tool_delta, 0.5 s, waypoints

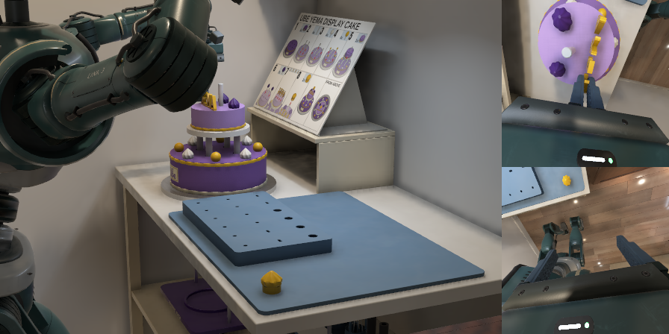R -102 182 1153, 0 100 0, 36 0 -93, 110. L -124 323 1953, 4 99 -11, -93 0 -37, 7. Base. Camera 557, 0 26 97, 100 1 0

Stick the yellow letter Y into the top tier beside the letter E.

R500500500 L499500506500500500512
